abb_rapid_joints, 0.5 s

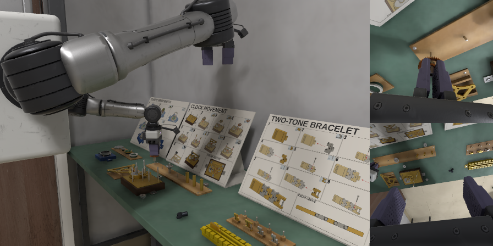R joints 108 1 -84 52 -79 105 -126, 607 22 452, 0 0 -100, 0 -100 0, 94. L joints 57 54 -70 88 72 -83 -8, 541 378 68, 0 0 -100, -64 -77 0, 8. Torso joints 357. Base. Camera -39 -776 424, 53 83 -17, 84 -54 -2
T_ROB_R: MoveAbsJ [107.7,1.2,-84.2,52.5,-79.3,105.4,-126.4], vmax, fine, tool0;
T_ROB_R: g_MoveTo 94.0;
T_ROB_L: MoveAbsJ [57.3,54.0,-69.5,87.6,71.6,-82.7,-8.1], vmax, fine, tool0;
T_ROB_L: g_MoveTo 8.3;
Set_torso [357.4];
Set_base [0.0,0.0,0.0];

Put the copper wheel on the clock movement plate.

T_ROB_L: MoveAbsJ [58.8,56.1,-67.9,101.1,72.6,-88.9,2.4], vmax, fine, tool0;
T_ROB_L: g_MoveTo 0.3;
